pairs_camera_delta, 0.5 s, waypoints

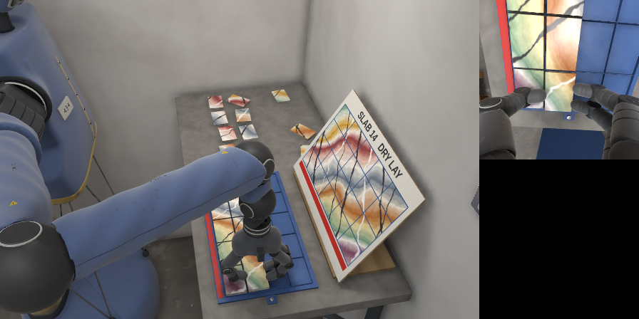R 39 280 1114, 1 74 67, 98 -13 13, 41, tips 0 -33 159, 15 31 160, -15 31 160. Base. Camera 1810, -1 -75 -66

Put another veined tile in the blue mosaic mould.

position x=+0 y=+2 z=+2 grip=-1 thumb thumb_x=+0 thumb_y=-1 thumb_z=+0 index index_x=+0 index_y=+1 index_z=+0 middle middle_x=+0 middle_y=+1 middle_z=+0 | base forward=+0 left=+0 turn_left=+0.0
